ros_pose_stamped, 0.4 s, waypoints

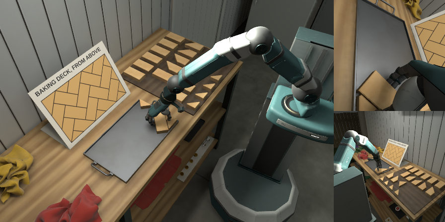R 331 -527 36, -22 14 -97, 58 -78 -24, 59, tips 15 10 124, 21 84 125, 4 84 126. Base. Camera 1103 -131 1114, -59 -28 -76, -46 89 3
pose: {position: {x: 0.3311, y: -0.5273, z: 0.0361}, orientation: {x: -0.939, y: -0.319, z: 0.081, w: 0.103}}
gripper: {position: 0.0588}
thumb: {thumb_x: 0.0153, thumb_y: 0.0102, thumb_z: 0.1244}
index: {index_x: 0.0214, index_y: 0.0838, index_z: 0.1253}
middle: {middle_x: 0.0042, middle_y: 0.0841, middle_z: 0.1255}
base: {forward: 0.0000, left: 0.0000, turn_left: 0.000}

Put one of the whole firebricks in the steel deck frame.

pose: {position: {x: 0.3292, y: -0.5310, z: 0.0548}, orientation: {x: -0.940, y: -0.314, z: 0.080, w: 0.104}}
gripper: {position: 0.0582}
thumb: {thumb_x: 0.0150, thumb_y: 0.0099, thumb_z: 0.1244}
index: {index_x: 0.0204, index_y: 0.0834, index_z: 0.1253}
middle: {middle_x: 0.0042, middle_y: 0.0827, middle_z: 0.1246}
